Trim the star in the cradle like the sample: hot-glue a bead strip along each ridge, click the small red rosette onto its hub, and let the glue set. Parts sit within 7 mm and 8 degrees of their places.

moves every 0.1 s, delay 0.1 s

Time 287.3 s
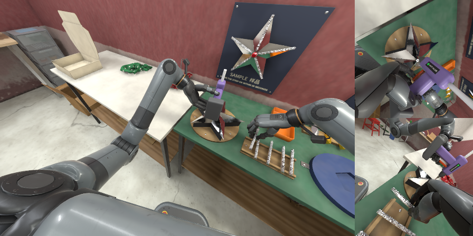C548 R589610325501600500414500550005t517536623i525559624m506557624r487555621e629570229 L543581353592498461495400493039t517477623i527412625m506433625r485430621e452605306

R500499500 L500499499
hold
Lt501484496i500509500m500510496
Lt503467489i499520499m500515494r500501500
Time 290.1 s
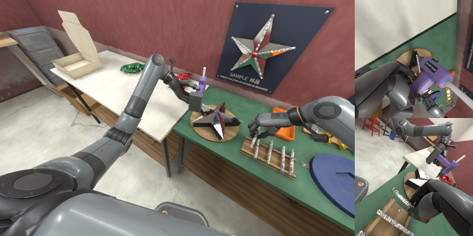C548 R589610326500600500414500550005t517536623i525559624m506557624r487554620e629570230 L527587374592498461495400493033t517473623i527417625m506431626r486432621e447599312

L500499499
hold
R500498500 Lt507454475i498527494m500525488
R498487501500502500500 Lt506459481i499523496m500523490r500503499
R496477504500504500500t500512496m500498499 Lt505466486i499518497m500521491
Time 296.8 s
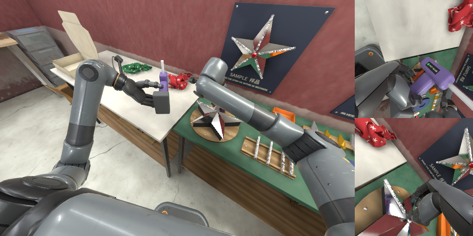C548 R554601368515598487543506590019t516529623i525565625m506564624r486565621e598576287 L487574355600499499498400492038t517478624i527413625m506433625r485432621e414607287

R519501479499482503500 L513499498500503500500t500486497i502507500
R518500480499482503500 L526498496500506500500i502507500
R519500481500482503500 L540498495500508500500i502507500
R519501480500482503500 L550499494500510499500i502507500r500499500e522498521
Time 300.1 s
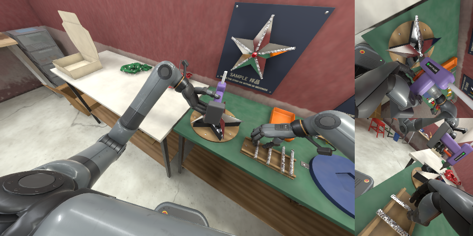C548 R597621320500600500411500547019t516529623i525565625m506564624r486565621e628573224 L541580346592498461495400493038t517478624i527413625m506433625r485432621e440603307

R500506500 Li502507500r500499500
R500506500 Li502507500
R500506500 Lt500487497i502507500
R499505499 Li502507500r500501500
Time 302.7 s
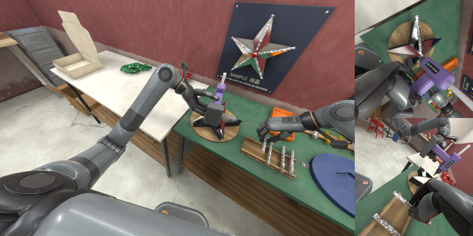C548 R597610320500600500412500547005t517536623i524558625m506557624r487555621e629569224 L541582346592498461495400493038t517478624i527413625m506433625r486432621e440604306

Lt502484497i502508500m500512495
Lt504468490i500518499m500517493
L499500499500500501500t506451477i499529496m500522490r500502499
L494501497t507447471i498532494m500524488
L488502495i498530494m500527487r500506498
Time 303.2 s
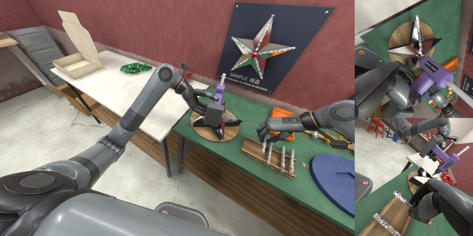C548 R597610320500600500412500547005t517536623i524558625m506557624r487555621e629569224 L541582346592499461495400493033t518474623i527418625m506432626r486433621e440604306

L485503494t507450472i499529494m500528486r501508498
L485502495i499529494m500529486
L485502495i499529494
L485503495i499529494r500505499
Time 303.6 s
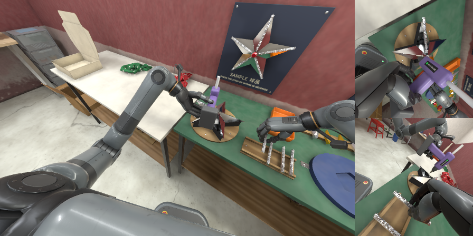C548 R597610320500600500412500547005t517536623i524558625m506557624r487555621e629569224 L534583344592499461496400493033t517474623i527418625m506432626r486433621e435606303

L485503494
L485503494
L485503494
L485503495
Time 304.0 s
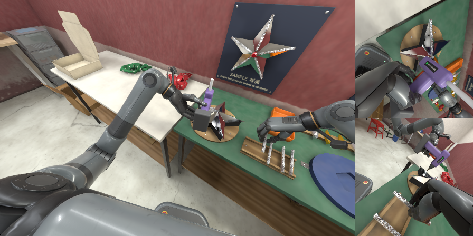C548 R597610320500600500412500547005t517536623i524558625m506557624r487555621e629569224 L528585342592499461495400493033t517474623i527418625m506431626r486433621e431607300

L485503494
L485503494
L485502495
L485502495i499528494r500504499
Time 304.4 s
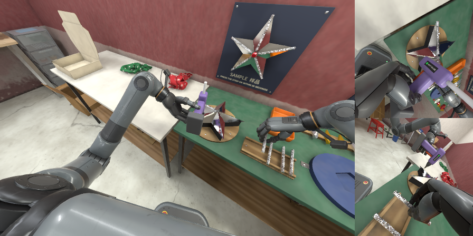C548 R597610320500600500412500547005t517536623i524558625m506557624r487555621e629569224 L522587339592499461496400493033t517474623i527418625m506431626r486433621e427609296

L486503495
L487503494
L491502496i499528494
L496500498i499528494
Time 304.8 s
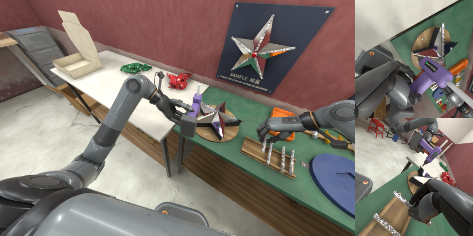C548 R597610320500600500412500547005t517536623i524558625m506557624r487555621e629569224 L516588337592499461496400493033t517474623i527418625m506431626r486433621e423610291

Li499528494
Li499528494
R500499500t501514496m500498500r500497498 Lt507451473i499528494m500526487
R499491501 Lt505457479i500523496m500524489
R496481502500501499500t501513496i499492497 Lt504463484i500519497m500523490r500503499
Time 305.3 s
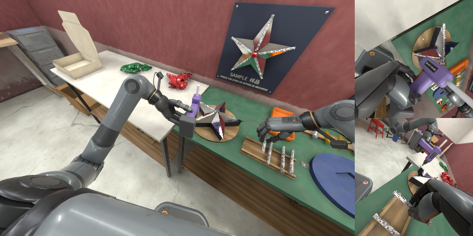C548 R597610320500600500412500547005t517536623i524558625m506557624r487555621e629569224 L516588337592499461496400493033t517474623i527418625m506431626r486433621e422610291

R485476508501505498500r500498499 Lt503470489i501515499m500521492
R473478514502509498500t500512496 Lt502477493i502510499m500518493r500502500
R463486520503512497500 L499490500t501483496i502506500m500517494
R458494524503513496500 L499479500t500484496i502506500m500516494r500501500
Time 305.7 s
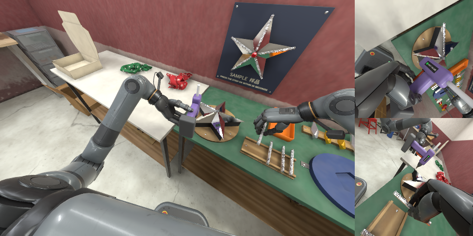C548 R587601326503600502418502557005t516535623i524558625m506557624r487555621e630566229 L516587337592499461495400493036t517476624i527415625m506432626r486433621e422610292

R456499525503514496500 L490470501t500484496i502508500m500515495r500499500
R456500525504514496500 L478467501t501484496i502508500m500513495r500498500e485484510
R455500525504514496500 L465476501i502508500e475484500
R454499525504514496500 L457489501500500499500t501485497i502507500r500501500e465484489
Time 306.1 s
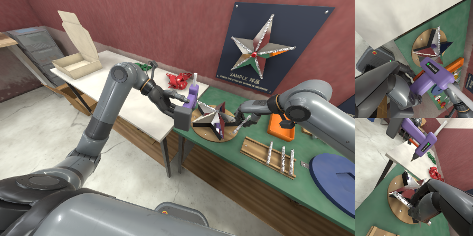C548 R571600336510599505430503571005t516536623i524558625m506557624r487555621e628569240 L509575337592499461496400493037t517477624i527414625m506433626r486432621e419606295

R454500525504514496500 L461498501500500499500i502507500e469488485
R454500525504514496500 L472499501t501485497i502507500
R456501525504514496500 L486499500t501485497i502507500
R457502525504514496500 L495500500i502507500
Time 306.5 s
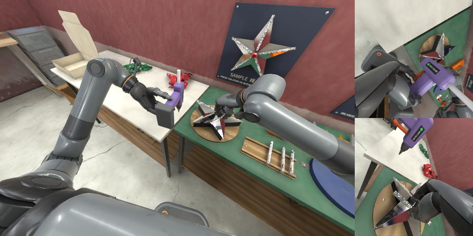C548 R552600347517598507446503584005t516536623i524558625m506557624r487555621e621575260 L495574338592498462495400493038t517477624i527413625m506433626r486433621e408601291

R460509521503513496500 Li502507500r500499500
R466518517503510497500 Li502507500
R478522510502506498500 Li502507500
R491522503 Lt501486497i502507500
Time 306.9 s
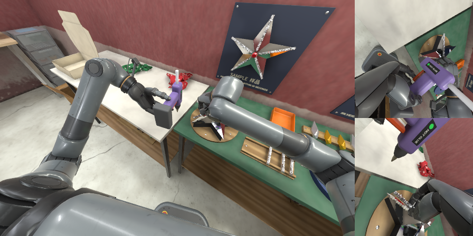C548 R537605355523597507461502592005t516536623i524558625m506557624r487555621e608580277 L495574338592498461495400493038t517477624i527413625m506433626r486432621e408601290

R498514500 Li502508500r500501500
R500506499 Li502508500
Li502508500
Li502507500
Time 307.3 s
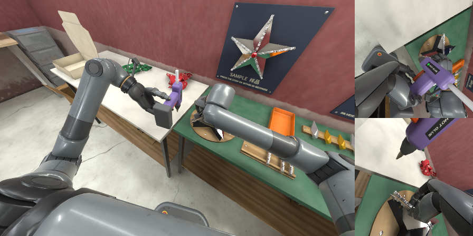C548 R535610356523597508462502592005t516536623i524558625m506557624r487555621e605583278 L494574338592498461495400493038t517477624i527413625m506433626r486433621e408601290

Li502507500r500499500
R501503499 Li502507500
R501506499 Li502507500
R501508499501500500500 Li502508500r500501500
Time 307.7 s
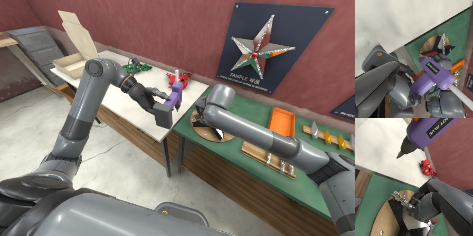C548 R536611356523597508462502592005t516536623i524558625m506557624r487555621e605583277 L494574338592498461495400493038t517477624i527413625m506433626r486432621e408601290

R501507500 Li502508500
R502506500 Li502508500
R502505500 Li502507500
Li502507500r500499500
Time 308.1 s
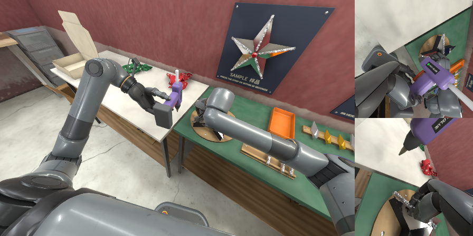C548 R536613356523597509462500592005t516535623i524558625m506557624r487555621e606584276 L495574338592498461495400493038t517477624i527413625m506433626r486433621e408601290

Li502507500
Li502508500
Li502508500
Li502508500r500501500
Li502507500
Li502507500
Li502507500
Rt501510497i500494498r500499499 Li502508500r500499500
R501503499t501504499i500498499m500499500r500499500 Li502508500
R501501499t500499500i500501500m500501500r500501500 Li502508500
R499492498i500501500m500501500r500501500 Li502507500
R497481497499500500500t500498500i500501500m500502500r500502500 Li502507500r500501500
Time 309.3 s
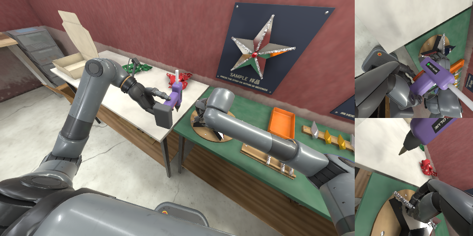C548 R536612356523597508462501592008t516534624i525559625m506558624r487556621e605584276 L494574338592498461495400493038t517477624i527413625m506433626r486432621e408601290

R503472492499497501500t500498500i500502500m500502500r500503500 Li502507500
R514470485499494502500t500496500i500504500m500505500r500505500 L501499499i502508500
R530480479498492503500t500495500i500505500m500505500r499507500 L509499501i502508500
R541492476497490503500t500497500 L520499504i502508500r500499500
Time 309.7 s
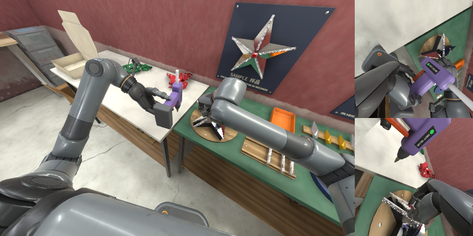C548 R542601350520598509455501589016t516530624i525563625m506562624r486561621e612580272 L496574338592498461495400493038t517477624i527413625m506433626r486433621e409601291

R546500475497489503500m500503501r500504500 L532499508i502507500
R546501475497489504500 L541499511i502507500
R546501475496489504500m500501500 L546499512i502507500
R546501475496489503500 L548498512i502508500r500501500
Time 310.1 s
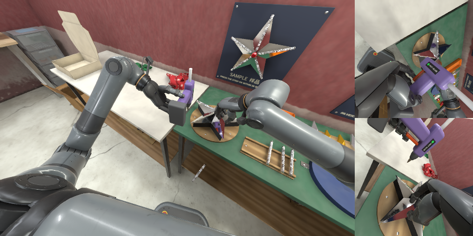C548 R558601341514599507442502582019t516529624i525565625m506565625r486565621e622576256 L509574342592498461495400493038t517477624i527413625m506433625r486432621e413600297

R546501474497489503500 L548498512i502508500e531496524
R546501474497489504500 L548499512i502508500e533496523
R546501475496489504500 L549499512i502507500e534494521
R546501475496489503500 L549499512i502507500r500499500
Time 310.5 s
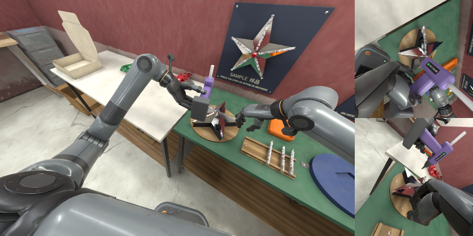C548 R577602330508600505429502571019t516529624i525565625m506565624r486565621e630566234 L530574347592498461495400493038t517477624i527413625m506433625r486433621e426597308

R546500475497489503500 L546502512i502508500
R546501475497489504500 L541507511i502508500
R545506476496490504500 L529512507i502508500
R542513477496490503500 L515515503i502507500r500501500
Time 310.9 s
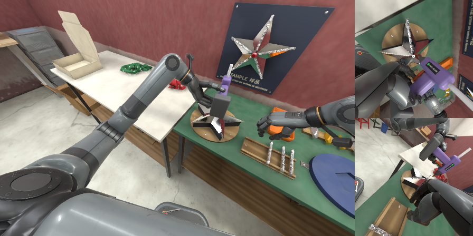C548 R596602319503600502419501558019t516529624i525565625m506565624r486565621e630559220 L548576352592498461495400493038t517477624i527413625m506433625r486432621e440594315

R530525482497493502500e498508491 L504511501i502507500
R517537489498496501500 L500504500i502508500
R507537495 L499500500500500500500i502508500
R502528498 Li502508500r500499500
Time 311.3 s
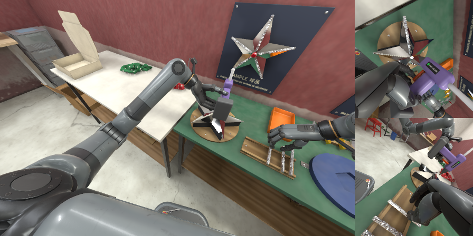C548 R607616313499600499414500550019t516529624i525565625m506565624r486565621e629564215 L550580353592498461495400493038t517477624i527413625m506433625r486433621e442595315

R500516500 Li502507500
Li502507500
Li502508500
R500499499 Li502508500r500501500
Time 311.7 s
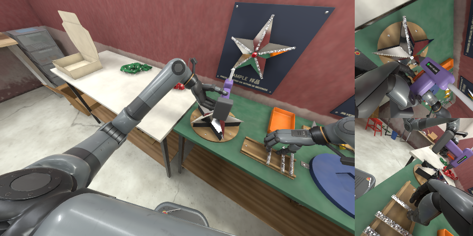C548 R607620313500600499414500550019t516529624i525565625m506565624r486565621e629566216 L550580353592498461495400493038t517477624i527413625m506433625r486432621e442595315

Li502508500
R500502499500501500500 Li502508500
R500504500501502500500 Li502507500
R500505500501502500500 Li502507500r500499500
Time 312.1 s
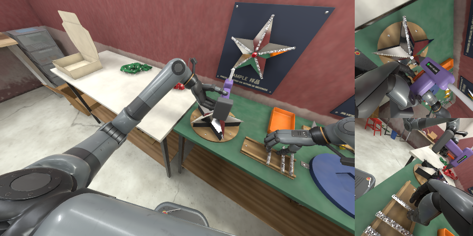C548 R608620313500600499414500551019t516529624i525565625m506565624r486565621e629566215 L550580353592498461495400493038t517477624i527413625m506433625r486433621e442595315

R500505499 Li502508500
R500506499 Li502508500
R499506500 Li502508500
R499506500 Li502508500r500501500
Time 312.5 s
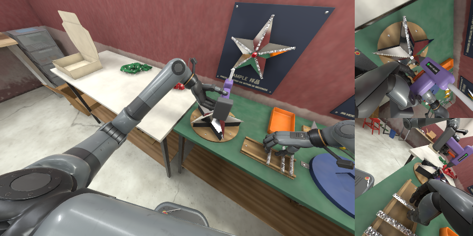C548 R608623313500600500415500552019t516529624i525565625m506565624r486565621e629567215 L550580353592498461495400493038t517477624i527413625m506433625r486432621e442595315

R500505499 Li502508500
R500505499 Li502508500
Li502508500
R500501500 Li502508500r500499500
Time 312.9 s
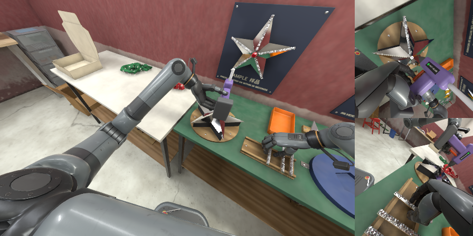C548 R608625313500600500415500552019t516529624i525565625m506565624r486564620e629568215 L550580353592498461495400493038t517477624i527413625m506433625r486433621e442595315

Li502508500
Rr500501501 Li502508500
R500501499500501500500t501503500i500498500m500498500r500499501 Li502508500
Rt501506500i500495500m500496500r500496501 L500500500i502508500r500501500
Rm500496500 Li502508500
Rt500505500i499495500m500496500r500495500 L500501500i502508500
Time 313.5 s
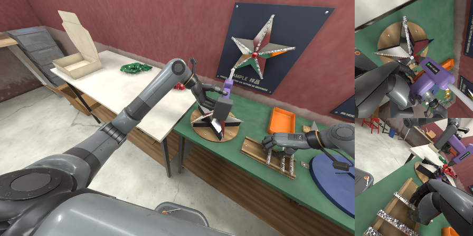C548 R608625313500600501415500553016t517531624i525563625m506563624r486564621e629568214 L550580353592498461495400493038t517477624i527413625m506433625r486432621e442595315

Rt500505500i499494500m500496500r501494500 L500501501i502508500
Rm500496500r501494500 Li502508500r500499500
R501501500t500500499i500500499m500495500r501494500 L500500500i502508500
R501494500t500505499i500496499m500500499 L500500500i502508500
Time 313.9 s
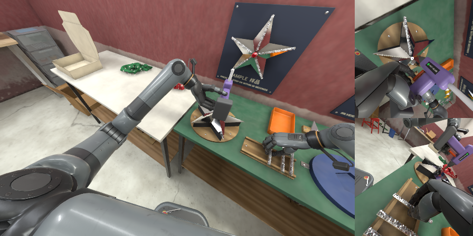C548 R607625313500600501415500553007t517535624i524558626m506559625r486558621e629568214 L550581353592498461495400493038t517477624i527413625m506433625r486433621e442595315

R501485499t501512496i499494498m500500499r500498499 L500501500i502508500
R500474500t501517494i499490497m500499499r500497499 L499500500i502508500r500501500
R499469500t502517494i499489496m500497499e502486500 Li502508500
R499473500m500496499e502486500 L499500500i502508500
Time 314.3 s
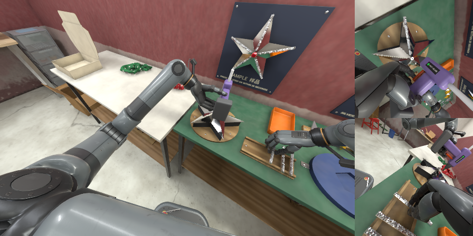C548 R608619313500600500415500553006t517536624i524558625m506558624r487556621e629566214 L550581353592499461495400493038t517477624i527413625m506433625r486432621e442595314

R500480499r500496498 Li501508500
R500489499 L500500500i501508500r500499500
Li501508500
Li501508500
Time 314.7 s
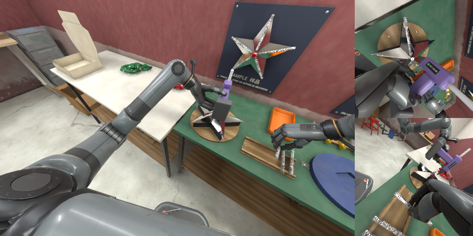C548 R607610312500600500415500553005t517536624i524558625m506557624r487555621e629561214 L550581353592498461495400493038t517477624i527413625m506433625r486433621e442595314

Li501508500
R500500500 Lt502481496i501510500m500513495r500501499
Rr500498499 Lt504465487i500520498m500518492r500503499
Lt507449474i498531495m500524489r500505498
L502501504t508447470i498532494m500525488r501507498
L506502509t507448471i498529494m500527487
